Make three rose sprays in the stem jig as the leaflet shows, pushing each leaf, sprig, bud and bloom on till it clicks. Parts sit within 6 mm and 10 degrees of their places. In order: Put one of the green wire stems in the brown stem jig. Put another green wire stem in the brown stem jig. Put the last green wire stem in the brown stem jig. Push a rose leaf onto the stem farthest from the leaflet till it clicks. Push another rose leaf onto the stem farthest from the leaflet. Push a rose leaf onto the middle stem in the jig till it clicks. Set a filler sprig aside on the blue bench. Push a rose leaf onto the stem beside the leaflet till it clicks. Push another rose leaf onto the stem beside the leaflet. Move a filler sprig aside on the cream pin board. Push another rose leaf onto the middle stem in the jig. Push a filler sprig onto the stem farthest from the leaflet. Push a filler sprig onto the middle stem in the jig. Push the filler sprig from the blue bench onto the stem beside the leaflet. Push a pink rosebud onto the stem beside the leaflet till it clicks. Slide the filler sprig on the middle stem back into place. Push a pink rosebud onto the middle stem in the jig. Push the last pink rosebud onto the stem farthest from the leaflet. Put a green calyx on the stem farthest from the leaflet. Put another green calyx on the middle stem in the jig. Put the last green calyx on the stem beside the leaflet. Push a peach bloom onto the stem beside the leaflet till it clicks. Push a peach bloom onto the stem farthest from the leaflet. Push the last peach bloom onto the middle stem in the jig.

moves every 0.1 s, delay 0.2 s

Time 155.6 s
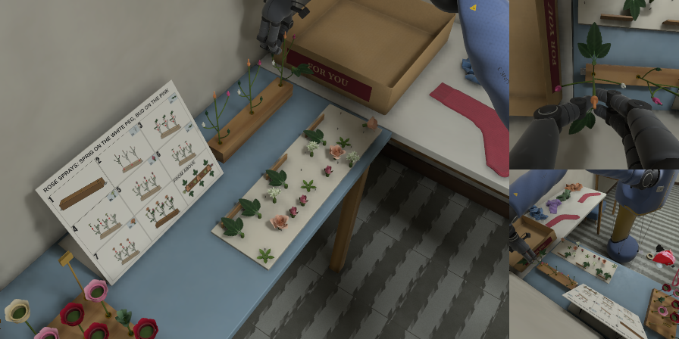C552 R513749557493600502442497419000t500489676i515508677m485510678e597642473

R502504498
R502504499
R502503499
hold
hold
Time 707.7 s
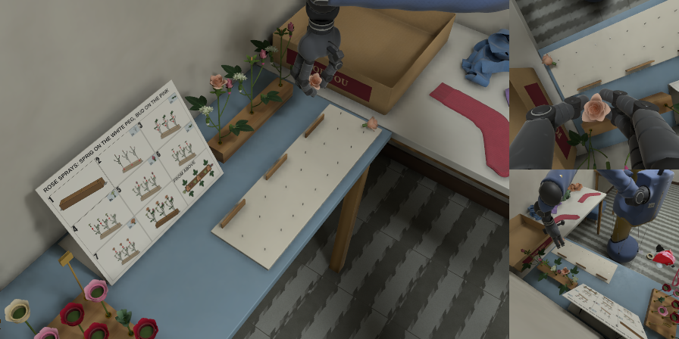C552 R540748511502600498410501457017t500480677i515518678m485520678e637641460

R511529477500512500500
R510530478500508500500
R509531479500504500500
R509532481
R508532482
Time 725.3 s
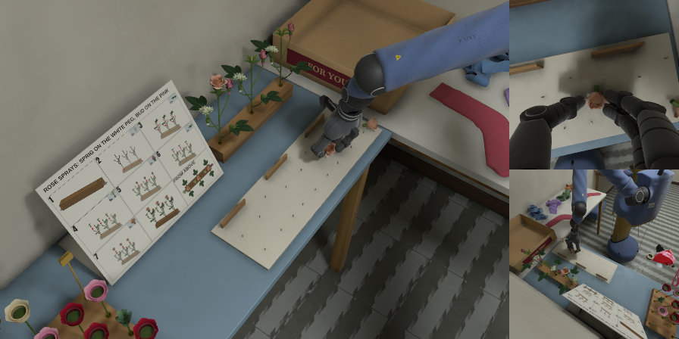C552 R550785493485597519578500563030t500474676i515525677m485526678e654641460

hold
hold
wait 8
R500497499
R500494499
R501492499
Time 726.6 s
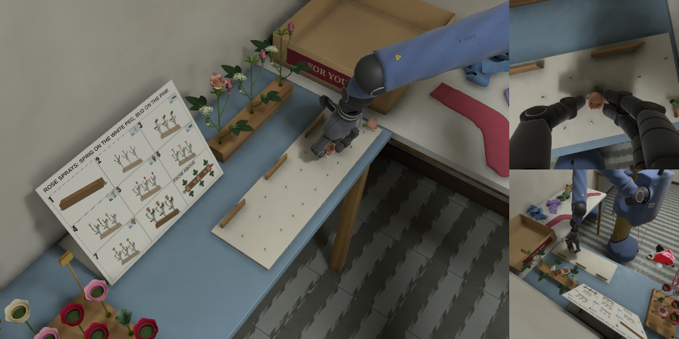C552 R550785493485597518578500563029t500474676i515525678m485526678e654641460

R501489499
R500486499
R500483500
R500480500
R500482499
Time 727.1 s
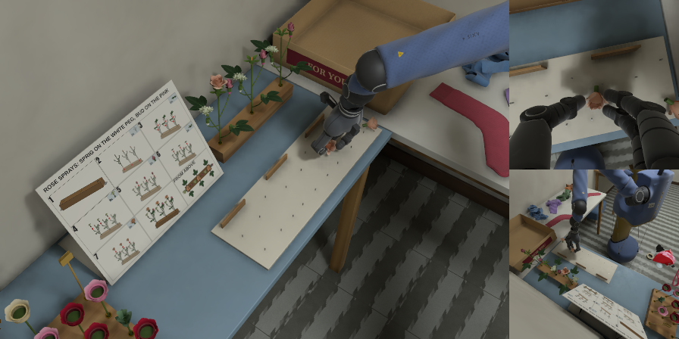C552 R550781493485597519578500563029t500474676i515525678m485526678e656639458

R500487499t500502500
R500492499
hold
Ri500499500m500496499
Rt500503500
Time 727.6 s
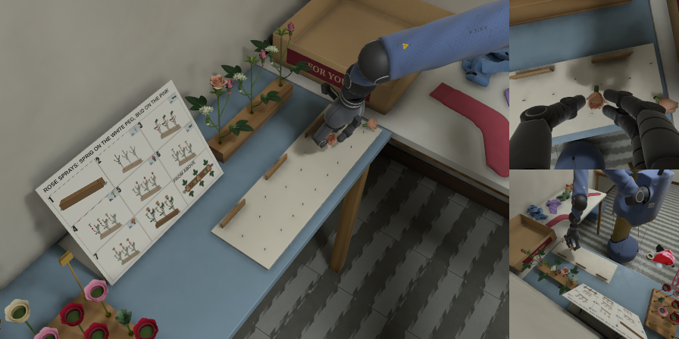C552 R550774493485597519578500563029t500474676i515525678m485526678e657636455

hold
Ri500498500
Rt500503499m500495499
hold
Rt500504499
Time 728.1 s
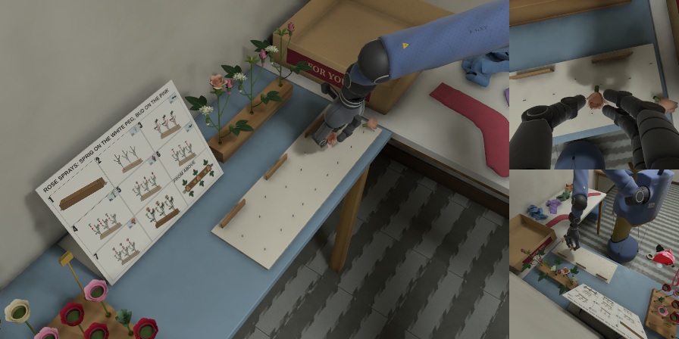C552 R550774493485597519578500563028t500474677i515524678m485525678e657636455

R499497501499503500500
R497494503498507499500
R494488507496514497500
R490482510493523495500e472505508
R487478514491529495500e467508510
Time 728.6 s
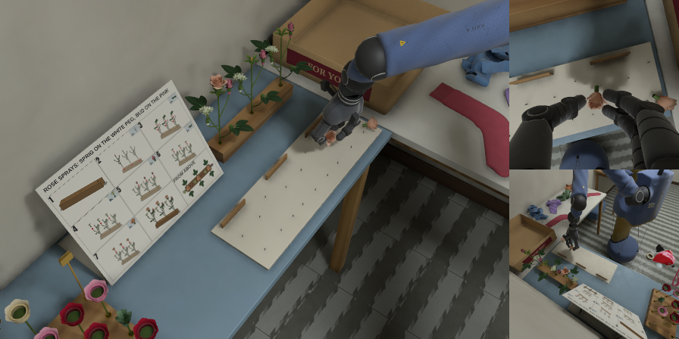C552 R549772495488598517584501554027t500475677i515524678m485525678e654636455

R485478516490531496500
R486478517489532497500
R486478517489532498500
R486478517490531500500
R487478518490530501500
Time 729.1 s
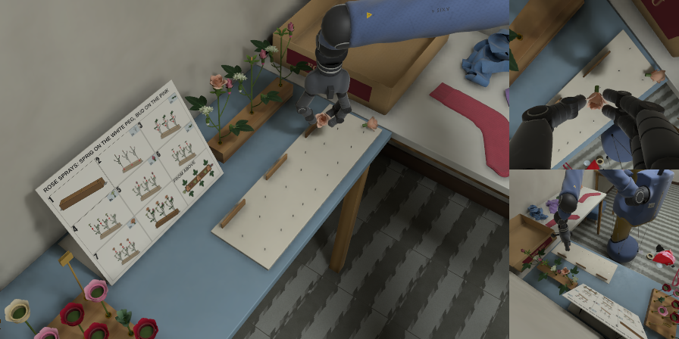C552 R542761503500600500600500502027t500475677i515524678m485525678e640640459

R487479518490530502500
R488481518490531504500
R488483517490531505500i500498499m500495499
R489482517491531506500
R488482517493531507500e510519512
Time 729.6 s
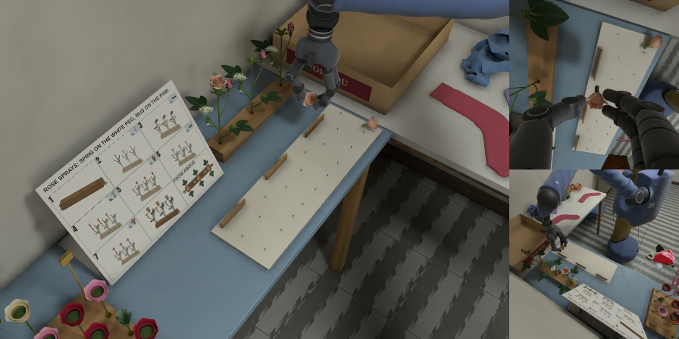C552 R534751512491598483585499447026t500475677i515524678m485525678e638649466

R487481518494531508500
R487481518494530508500
R487482519495530509500
R486483518497531510500
R486483517498531511500
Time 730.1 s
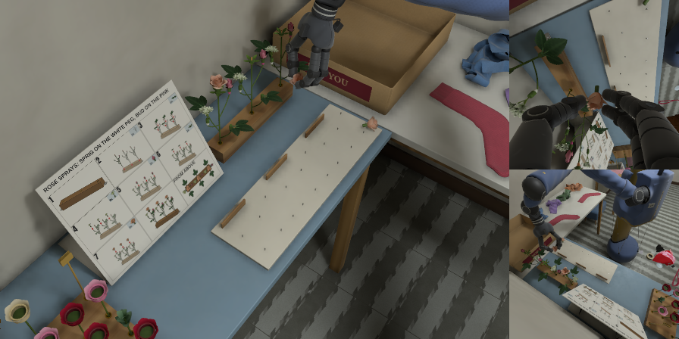C552 R526742522468593483544498410026t500475677i515523677m485524678e648661473

R486482516499531511500
R485482517501531511500
R484482516502531511500
R485483515503531511500
R486485514505531510500
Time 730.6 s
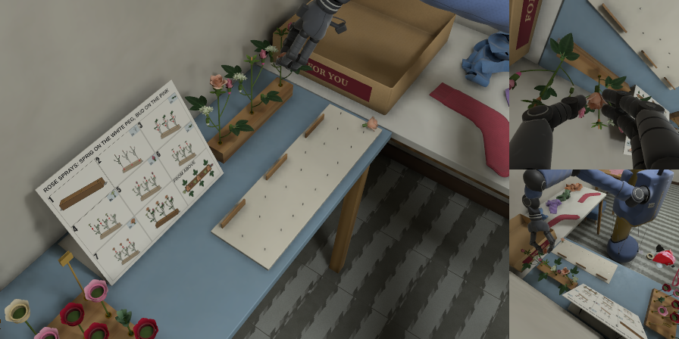C552 R517732533445583509483499401026t500475677i515523677m485524678e662676478

R487486512506531510500
R486486511507531509500
R485485512508530508500
R484484513509529507500
R484483514510529507500
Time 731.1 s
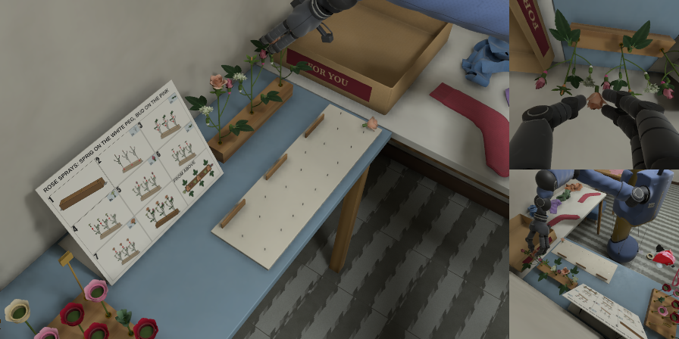C552 R510725542448571547434500425025t500475677i515523677m485524678e661679479

R485485511509524505500
R489489507507518503500
R494493504505511501500
hold
hold
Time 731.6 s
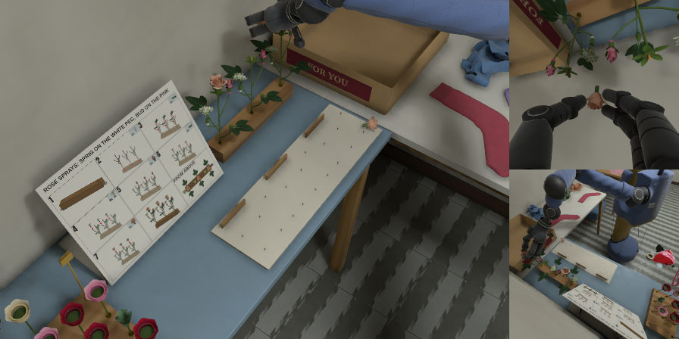C552 R504719548462562568413501451025t500475677i515523677m485524678e645673479

hold
hold
hold
hold
R501498499
hold
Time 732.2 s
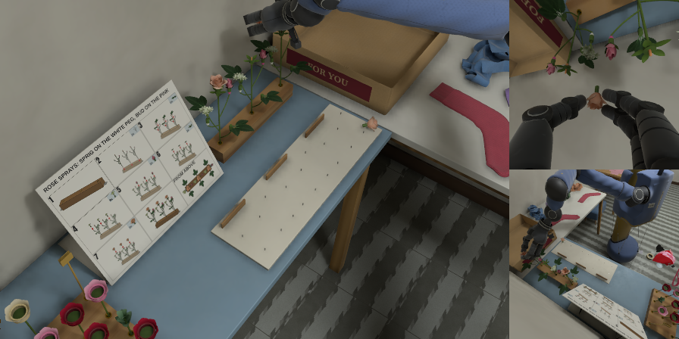C552 R504719547463562569413502451025t500475677i515523677m485524678e644673478

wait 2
R504499501
R508499504
R515499507
R520500510
R523500512
R522500511
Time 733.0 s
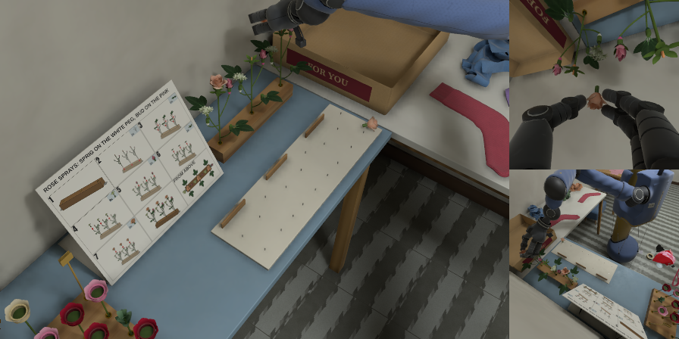C552 R509720551463561569413502451025t500476677i515523677m485524678e650673478

R517500508e512508502
R511499505
R506499502
R502499500
hold
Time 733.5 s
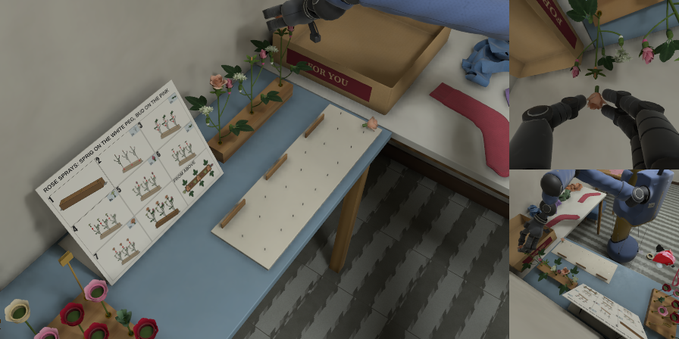C552 R517720555462562569413502451025t500476677i515523677m485524678e656674478

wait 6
R500498498
hold
hold
R500498499
hold
hold
R501499497
R502500496501500500500
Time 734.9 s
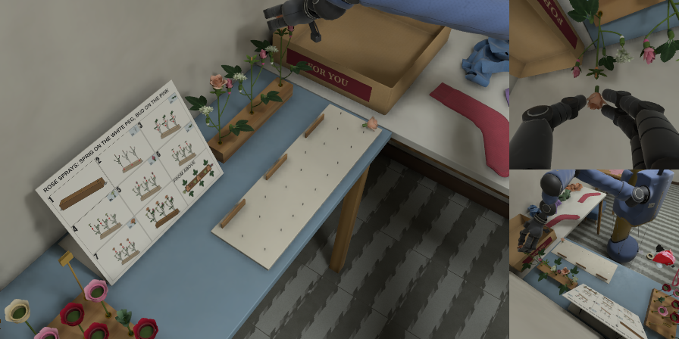C552 R517720555463562569413502451025t500476677i515523677m485524678e656674478

R503502495502500499500
R504503494502500498500
R504502494502500499500
R503501495
R502500497
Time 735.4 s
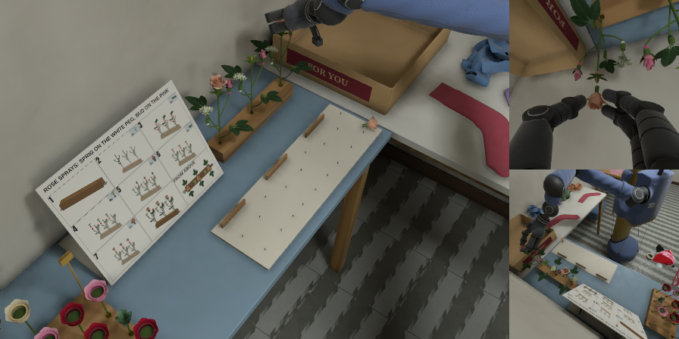C552 R518722553463560571413505451025t500476677i515523677m485524678e658674478

R501499499500500499500
hold
hold
hold
hold
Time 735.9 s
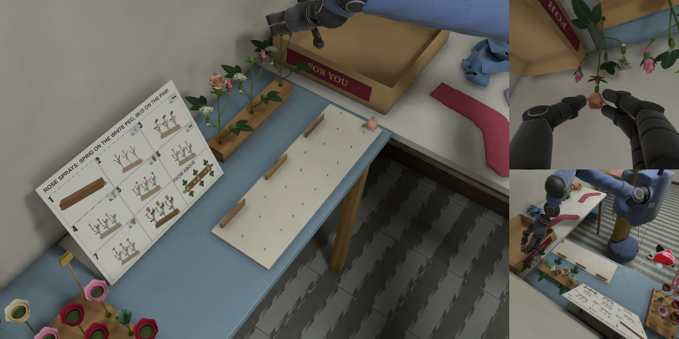C552 R519722553464560571413505451025t500476677i515523677m485524678e658674478

R501499499
R501500499
R501500500
R501500500
R501501499
hold
R500500499
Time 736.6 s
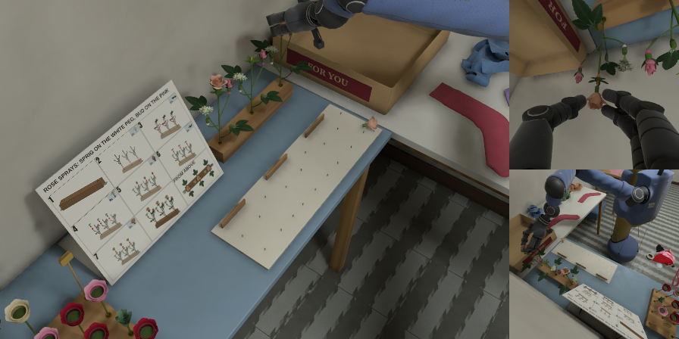C552 R519723553464560571413505451025t500476677i515523677m485524678e658674478

R500501499
hold
R500500499
R500500499
hold
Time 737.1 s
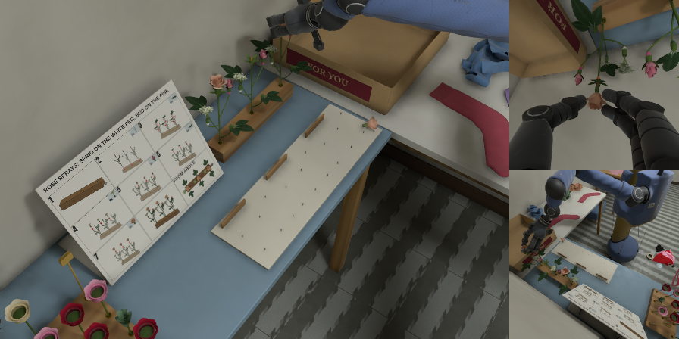C552 R519724553464560571413505451025t500476677i515523677m485524678e658674478

hold
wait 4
R500498499
R500497499
R500497499
R499497500
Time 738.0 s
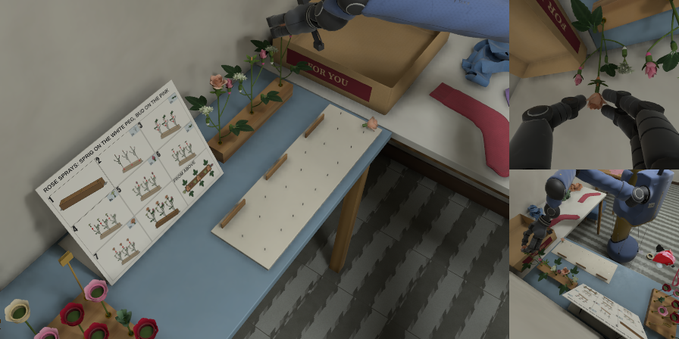C552 R519724553464560571413505451025t500476677i515523677m485524678e658674478

R499497500
R499497500
R500498500
hold
hold
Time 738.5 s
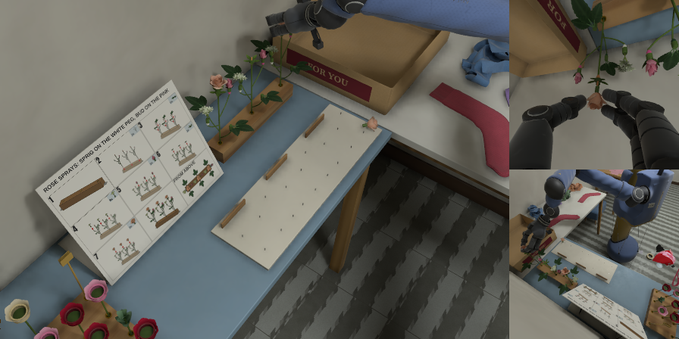C552 R518724554464560571413505451025t500476677i515523677m485524678e658674478

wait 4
R500499499
R500500499
R500501499
R500501498
hold
hold
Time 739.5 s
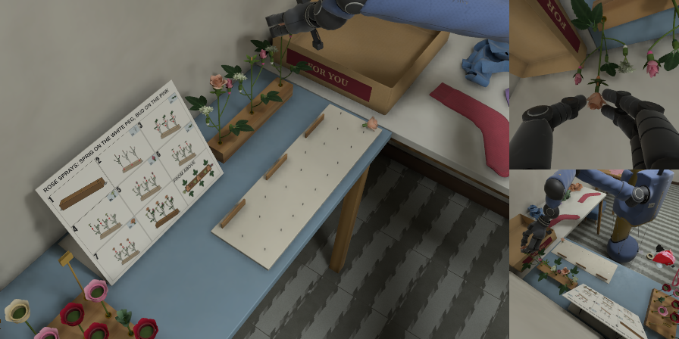C552 R518725554464560571413505451025t500476677i515523677m485524678e658674478

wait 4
R500499499
hold
R500500499
R500501499
hold
hold
R501499499
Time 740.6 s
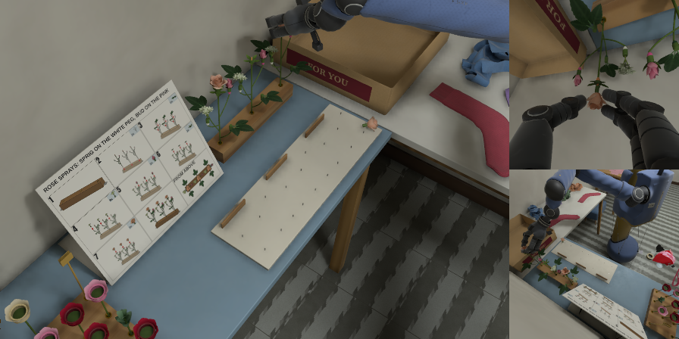C552 R518726554464560571413505451025t500476677i515523677m485524678e657675478

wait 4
R500499499t500504499i500498500
R500500499
hold
R500500499t500504499i500498500m500495499
R500501499
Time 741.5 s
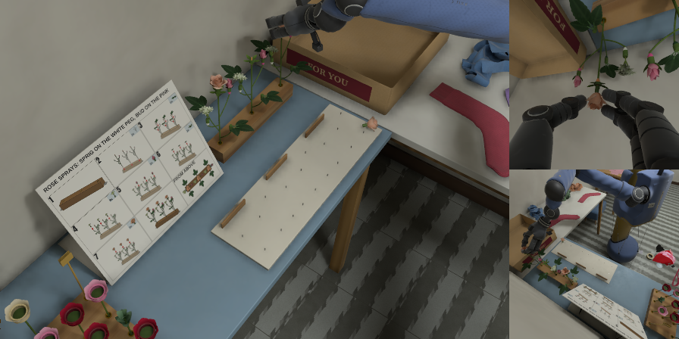C552 R518726554464560571413505451024t500476676i515522677m485524678e658675478

Ri500498499
R501501499499500501500
R501500499498500502500
R500500500497500500500
R499500501497500496500
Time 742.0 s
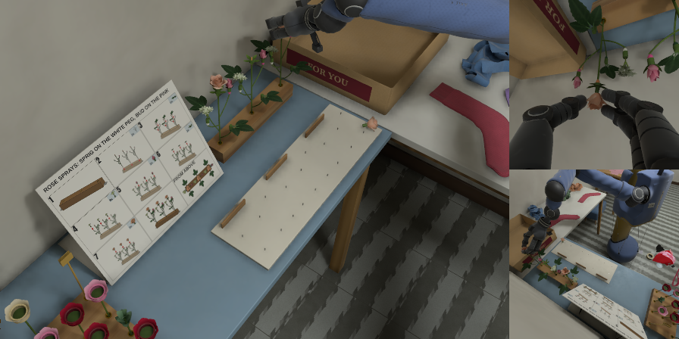C552 R518727554463560570413503451024t500476676i515521677m485523678e658676478

R498500499501500495500
R498500497505500496500
R500501496506500500500
R502501497505500503500
R503501498502500506500
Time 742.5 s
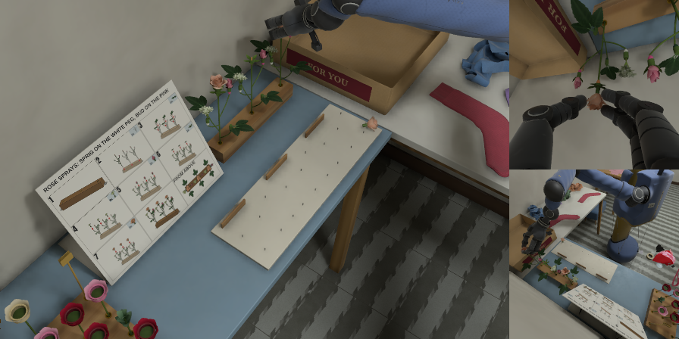C552 R518727554466560572413509451023t500476677i515521677m485523678e656674478

R503501500498500506500
R502500501495500503500
R501499502494500499500
R499499500497499497500
R498499498502499496500
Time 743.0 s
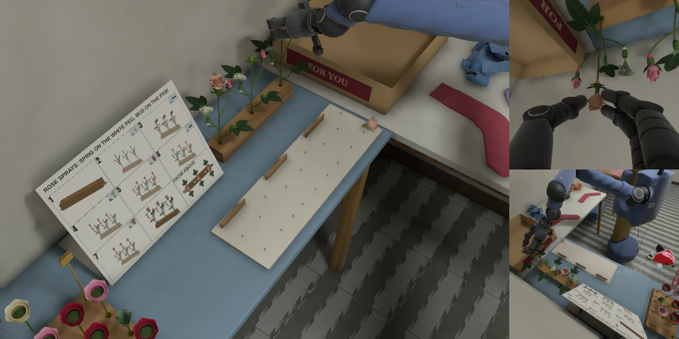C552 R519727554462560570413501451023t500476676i515521677m485523678e659676478

hold
hold
hold
hold
R500498499
R500496499
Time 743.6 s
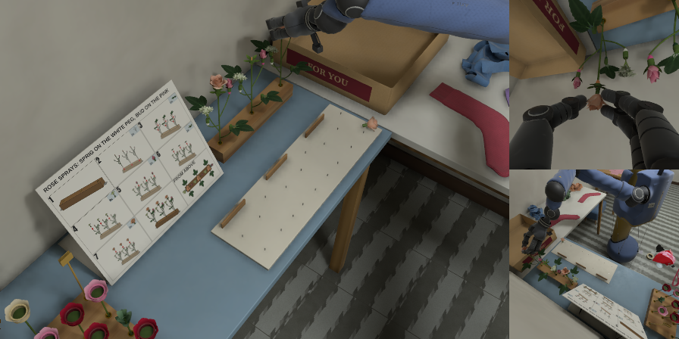C552 R518727554463560571413505451023t500476677i515521677m485523678e658675478

R500494499
R501494499
R501495499
hold
hold
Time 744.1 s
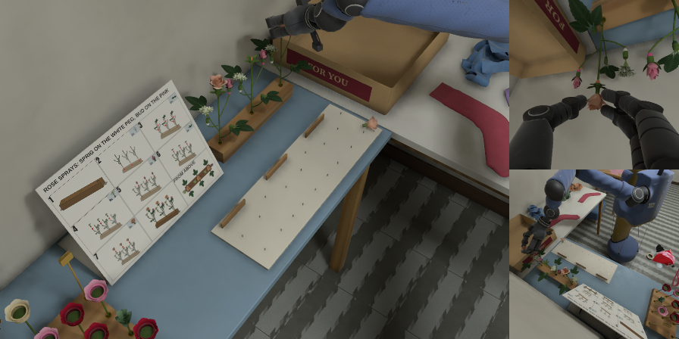C552 R518726554463560571413505451023t500476677i515521677m485522678e658674478

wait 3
R501500498
R501502498
R500502499
R500502499
hold
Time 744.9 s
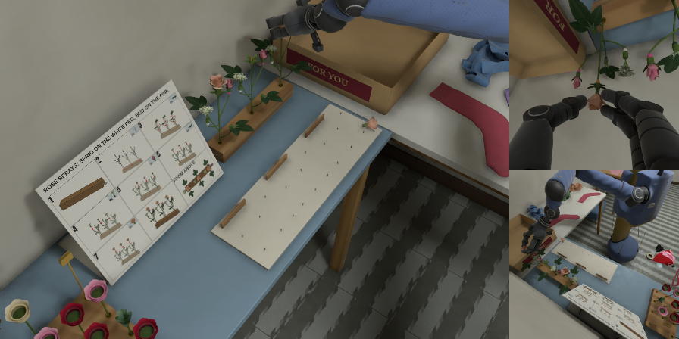C552 R518727554463560571413505451023t500477676i515521677m485522678e658675478

hold
hold
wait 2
R500499499500503500500
R500499499501505500500
R499499498501506499500
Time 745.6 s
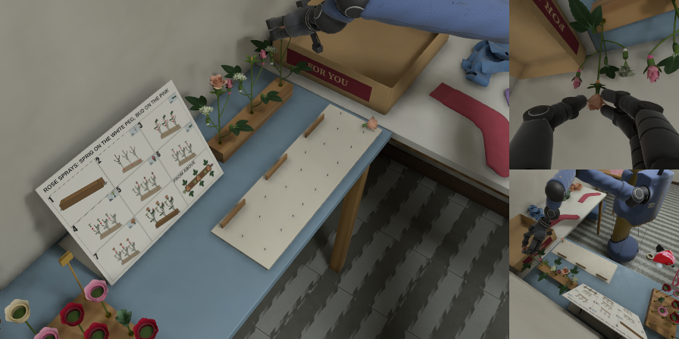C552 R518727554464560571412505452023t500477676i515521677m485522678e657675478

R499499498500506499500
hold
hold
hold
hold
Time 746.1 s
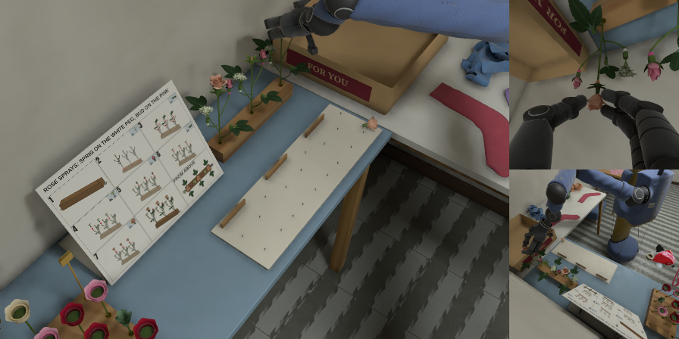C552 R518727554470560574409505459023t500477676i515521677m485522678e653673478

Rt500502499m500499500
Rt500499500i500499500m500499500
Rt500498500i500502500m500502500
Rt500497500i500503500m500503500
Rt500497500i500505500m500505500
Rt500492500i500509501m500509500
Rt500487500i500514501m500514500
Rt500489500m500511500
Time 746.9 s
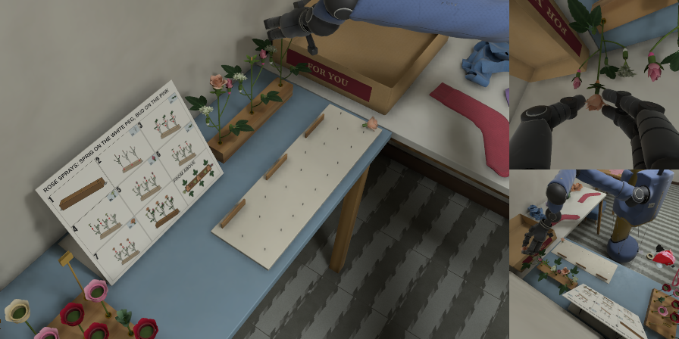C552 R518727554470560574409505459030t500473677i515524677m485526678e652673478

hold
Rm500502500
Ri500502501
hold
hold
hold
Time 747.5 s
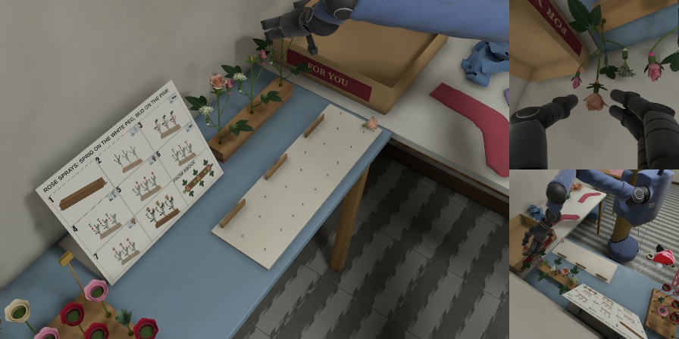C552 R518727554470560574409506459055t500461677i515538678m485538678e652673478

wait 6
R501497497
R502494495
R505490491
R507487487
R508485484
R508484482
R511488483499502500500e501480491
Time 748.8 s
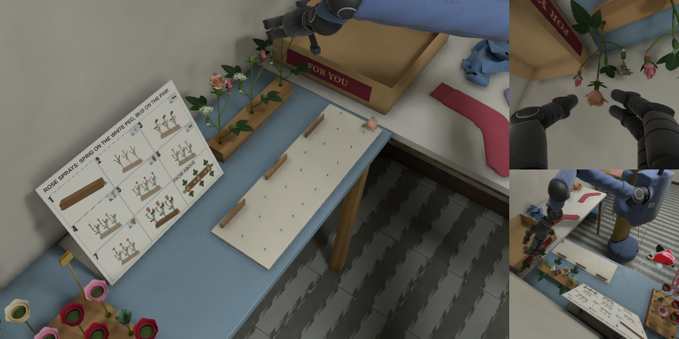C552 R520723550470560574409506459055t500461677i515538678m485538678e655671477

R514493484496506499500e495468485
R517501484493510498500e485464483
R520511486489515498500e477473488
R522517488487518498500e472474489
R523518490485520498500e470480491
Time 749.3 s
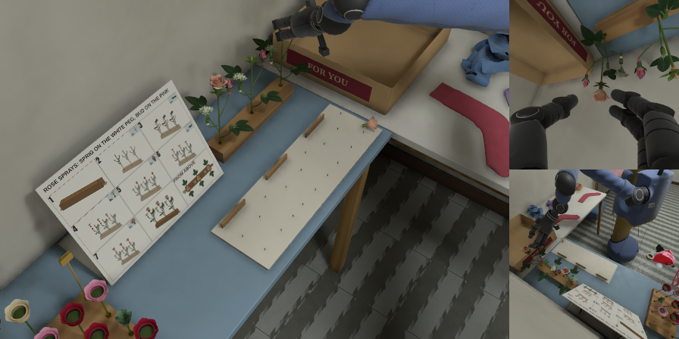C552 R528721542478565573405504468055t500461677i515538678m485538678e653656470

R524516489484521499500e471485492
R527519487483524501500e473482489
R532522486482526503500e476476484
R537525485480528505500e484477484
R539527484480528507500e493483487
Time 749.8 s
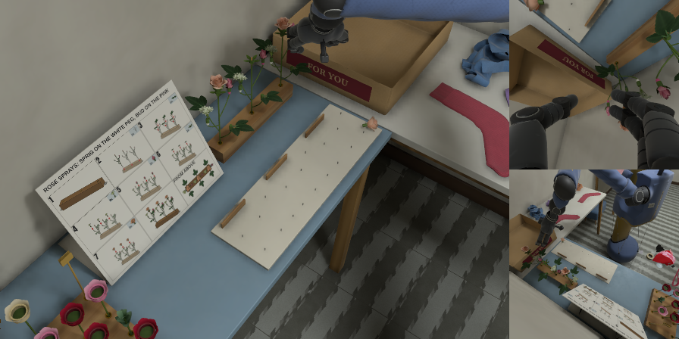C552 R541733536504583555400501505055t500461677i515538678m485538678e642643462

R539528485481528509500e503489492
R538528486482528511500e519505503
R535527487484526512500e534522515
R531525489487523512500
R528524489489522512500
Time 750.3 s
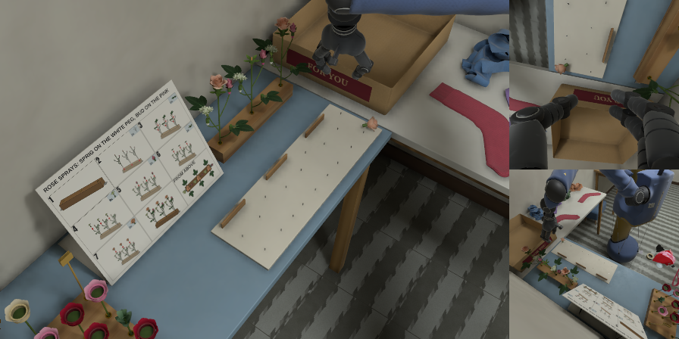C552 R561748528510597521415497553055t500461677i515538678m485538678e650640459

R525522489491520512500
R524523489492519511500
R523522490493518511500
R522523490495518512500
R521523490496517512500
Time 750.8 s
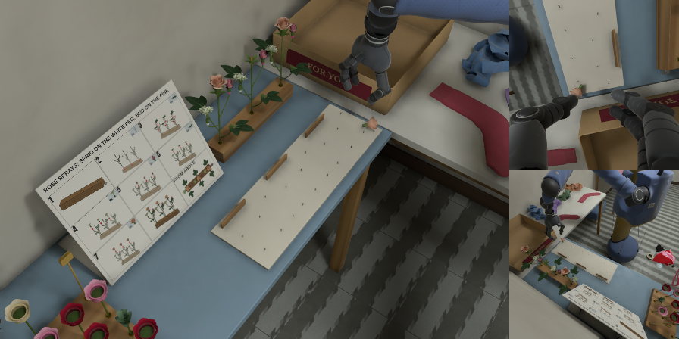C552 R574761522493600503442494581055t500461677i515538678m485538678e678657465

R518521490496515511500
R514517492497513509500
R508510494498509506500
R503503497
hold
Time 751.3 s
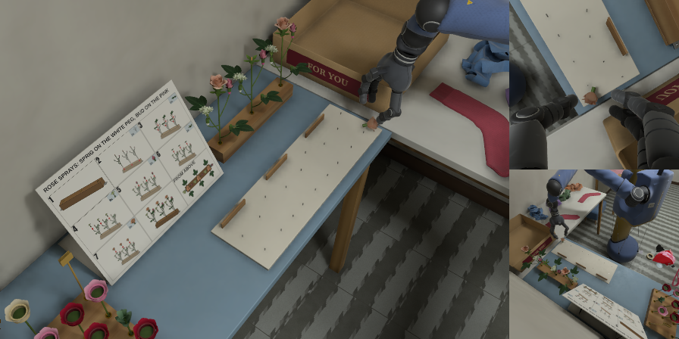C552 R583772518474597500469491595055t500461677i515538678m485538678e702675464

R499499499
hold
hold
hold
R499502499
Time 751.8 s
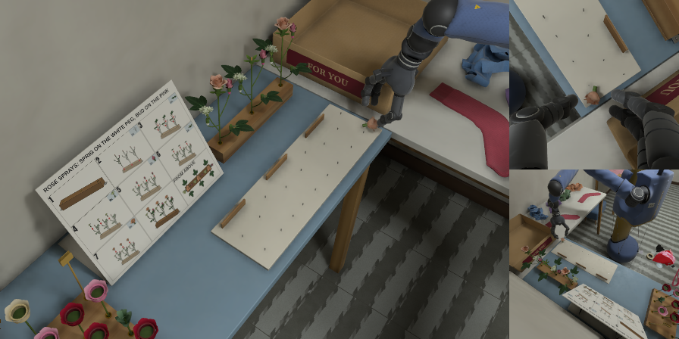C552 R584773518473596500470492595055t500461677i515538678m485538678e703676464

R500506499
R500512499
R500515499
R500516499
R500514499
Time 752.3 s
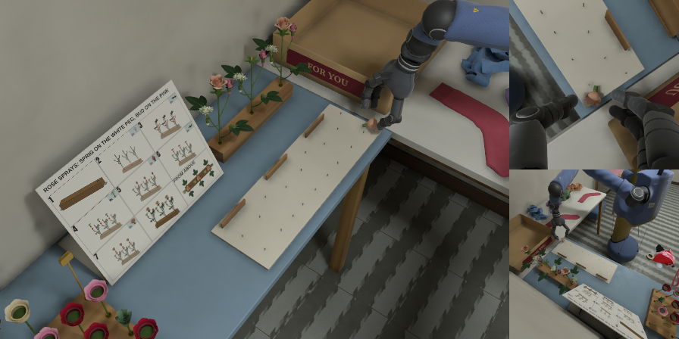C552 R584778518473596500470492595055t500461677i515538678m485538678e703678465

R500511498
R500509498
R500506499
R500503500
R500501499
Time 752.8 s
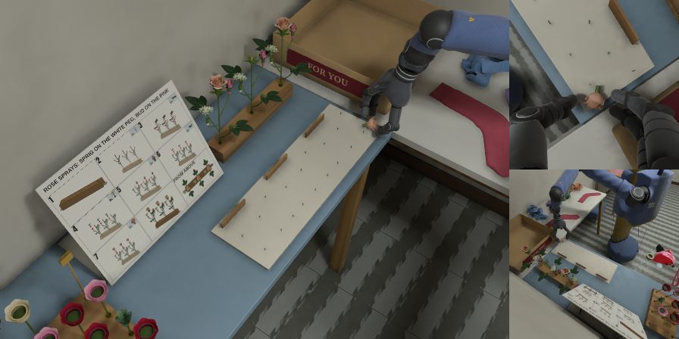C552 R584785518473596500470492595055t500461677i515538678m485538678e703681467

hold
hold
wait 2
Rt500509500i500491500m500492500
Rt500512500i500487500m500488500
Rt500512500i500487500m500488500
